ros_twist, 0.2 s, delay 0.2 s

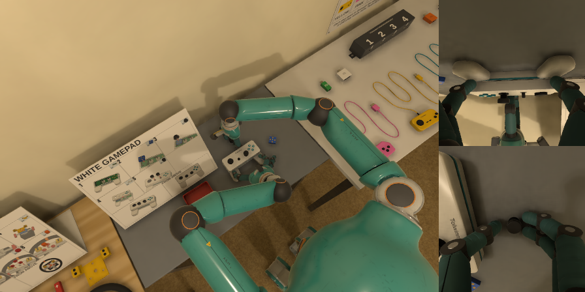R 613 -89 18, 1 1 -100, 99 -15 1, 28, tips 0 -23 145, 12 22 147, -12 22 146. L 483 -62 26, 68 -12 -73, 24 97 6, 126, tips 0 62 145, 12 -104 128, -12 -58 146. Base. Camera 269 168 995, 34 -19 -92, -66 -74 -9

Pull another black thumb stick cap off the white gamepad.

right_twist: {linear: {x: -0.015, y: 0.000, z: 0.117}, angular: {x: 0.00, y: 0.00, z: 0.00}}
right_gripper: {position: 0.028}
right_thumb: {thumb_x: 0.000, thumb_y: 0.000, thumb_z: 0.000}
right_index: {index_x: 0.000, index_y: 0.000, index_z: 0.000}
right_middle: {middle_x: 0.000, middle_y: 0.000, middle_z: 0.000}
left_twist: {linear: {x: 0.000, y: 0.000, z: 0.000}, angular: {x: 0.00, y: 0.00, z: 0.00}}
left_gripper: {position: 0.125}
left_thumb: {thumb_x: 0.000, thumb_y: 0.000, thumb_z: 0.000}
left_index: {index_x: 0.000, index_y: 0.000, index_z: 0.000}
left_middle: {middle_x: 0.000, middle_y: 0.000, middle_z: 0.000}
cmd_vel: {linear: {x: 0.000, y: 0.000}, angular: {z: 0.00}}
